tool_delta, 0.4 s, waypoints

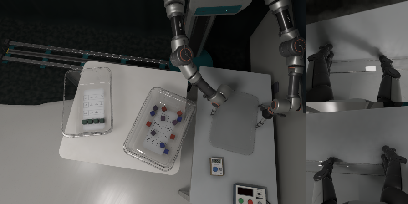R 411 1344 463, -1 100 0, 12 0 99, 121, tips 0 -69 147, 23 69 148, 0 70 148, -23 75 146. L 726 1343 378, 1 100 0, -40 0 -92, 119, tips 0 69 147, 23 -68 148, 0 -68 148, -23 -75 146. Base. Camera 2010, 0 94 34, 100 0 0

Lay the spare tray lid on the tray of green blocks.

R492501498502488499499t500499500i500499500m500499500r500495502 L492502498499489502503t500501499i500498499m500498500r500504501 B500500500
